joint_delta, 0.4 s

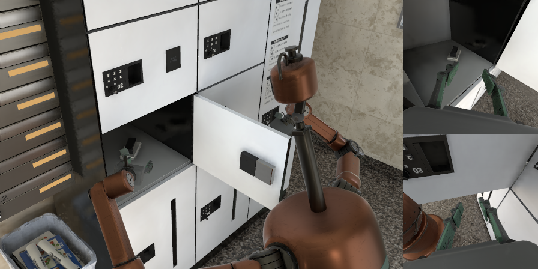R joints 47 80 12 113 -54 78 -45, 555 -196 908, 19 80 -56, 97 -8 21, 47. L joints 70 69 0 85 -77 72 -33, 792 257 973, 58 -72 -38, -80 -59 -11, 70. Torso joints 57. Camera -219 990 1896, 57 -62 -54, -72 -69 2

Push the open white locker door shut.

R628542333529471479575465 L416574610446591610422500
